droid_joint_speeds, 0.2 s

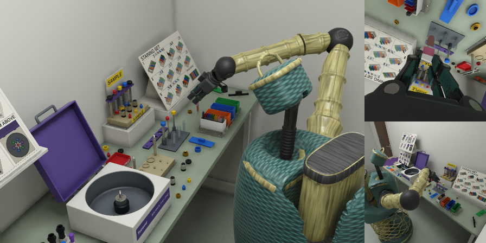R joints 150 50 53 129 -92 -57 50, 654 -156 1036, 64 15 -76, -40 90 -16, 25. Torso joints 432. Base. Camera -598 977 1922, 66 -55 -52, -65 -76 -2

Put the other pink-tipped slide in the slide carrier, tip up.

[0.17, 0.55, -0.21, 0.16, -0.04, -0.12, -0.39, 0.81, -0.006, 0.000, 0.000, 0.00]
